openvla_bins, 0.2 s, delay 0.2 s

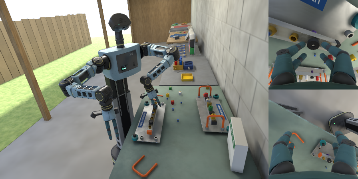R -122 218 931, 13 89 43, -26 -38 89, 112, tips 18 -65 131, 19 65 131, -19 65 131, -19 -65 131. L 175 114 1302, 42 80 42, -10 -42 90, 40, tips 18 28 131, 19 -28 131, -19 -27 131, -19 27 131. Base. Camera 1607, -12 -90 -43

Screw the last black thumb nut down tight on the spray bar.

128 128 128 128 128 128 255 128 128 128 128 128 128 128 128 128 128 128 128 123 127 131 117 50 91 91 128 128 128 128 128 128 128 128 128 128 128 128 128 128 128
